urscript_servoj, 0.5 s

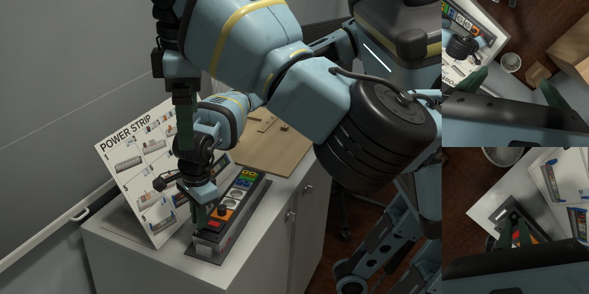R joints 85 -5 -82 56 -114 86 25, 521 54 86, 0 0 -100, 57 -82 0, 14. L joints 123 40 -75 84 -80 115 -133, 509 264 459, 0 0 -100, 0 100 0, 110. Torso joints 473. Base. Camera 457 838 753, 1 -86 -51, -100 1 -2
servoj([1.4852, -0.0811, -1.4291, 0.9746, -1.9905, 1.4929, 0.4412]) # right
rq_move(223) # right
servoj([2.1419, 0.7055, -1.3136, 1.4629, -1.3994, 2.0084, -2.3190]) # left
rq_move(0) # left
set_torso([0.473])
set_base([0.000, 0.000, 0.0000])

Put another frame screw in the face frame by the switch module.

servoj([1.4568, 0.3034, -1.4187, 1.5024, -1.9674, 1.5614, 0.5272]) # right
